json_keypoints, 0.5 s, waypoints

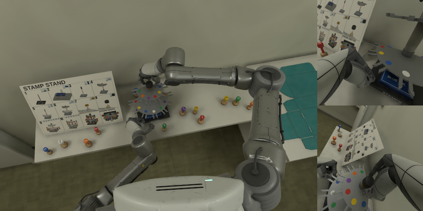R 638 -69 235, 0 -1 -100, 49 87 -1, 24, tips 14 22 134, 16 79 136, 7 47 78, -11 43 69. L 552 3 32, 46 -46 -76, -71 -71 0, 0, tips 18 -46 133, 18 -55 136, 7 -48 68, -11 -46 60. Base. Camera 81 28 1144, 43 -11 -90, -25 -97 0
{"right": {"points": [637.4, -67.8, 355.2, 626.8, -88.5, 235.4, 648.5, -50.1, 235.0], "thumb": [13.9, 22.5, 134.2], "index": [16.2, 78.6, 135.5], "middle": [6.6, 46.9, 77.6], "ring": [-10.6, 43.3, 68.9]}, "left": {"points": [496.7, 58.3, 122.5, 544.8, -4.4, 31.7, 558.9, 9.7, 31.7], "thumb": [17.8, -45.5, 133.4], "index": [18.2, -55.3, 135.7], "middle": [7.0, -48.4, 68.0], "ring": [-10.7, -46.4, 60.0]}, "base": [0.0, 0.0, 0.000]}

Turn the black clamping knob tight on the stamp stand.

{"right": {"points": [640.6, -68.7, 356.1, 636.6, -79.3, 236.2, 644.0, -58.1, 236.1], "thumb": [15.0, 35.2, 132.4], "index": [17.3, 67.0, 133.8], "middle": [6.6, 47.2, 78.8], "ring": [-10.7, 43.6, 69.9]}, "left": {"points": [498.7, 59.7, 114.9, 546.3, -2.2, 23.2, 560.4, 12.0, 23.2], "thumb": [19.7, -64.8, 125.5], "index": [22.1, -33.0, 125.6], "middle": [7.0, -48.5, 68.4], "ring": [-10.7, -45.6, 60.6]}, "base": [-0.1, -0.1, -0.001]}
